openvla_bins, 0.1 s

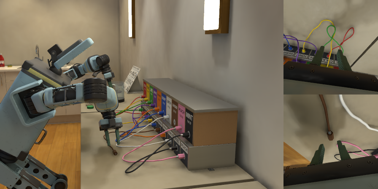R -141 241 1414, 19 94 -29, 93 -8 36, 38. L -206 -34 1944, 26 94 23, -21 -18 96, 38. Base. Camera 557, -1 -98 -19

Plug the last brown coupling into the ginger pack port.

129 130 128 128 130 128 89 128 128 128 128 128 128 89 128 128 128
